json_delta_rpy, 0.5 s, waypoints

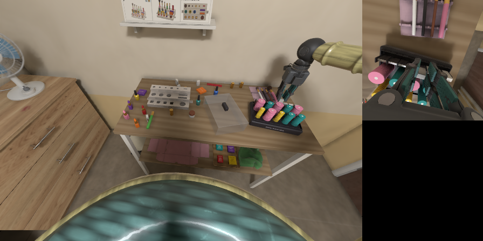R 771 -431 119, -8 -5 -100, -11 -99 6, 21. Camera 125 12 582, 63 11 -77, 18 -98 0

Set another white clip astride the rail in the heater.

{"arm": {"position": {"x": -3.2, "y": -0.7, "z": -11.6}, "rotation": {"roll": 3.0, "pitch": -4.4, "yaw": 0.0}, "grip": 0.11}}
